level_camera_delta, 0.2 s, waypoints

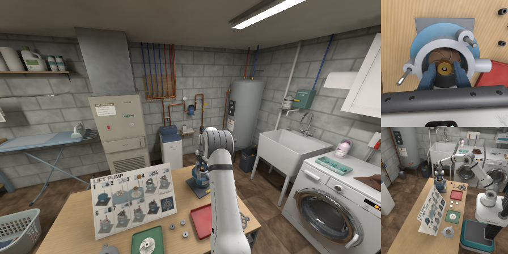R 85 615 716, 0 100 0, 62 0 -79, 34. Base. Camera 780, 0 39 92, 100 0 0

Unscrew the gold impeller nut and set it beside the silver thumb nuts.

R501500501500558500500 B500500500
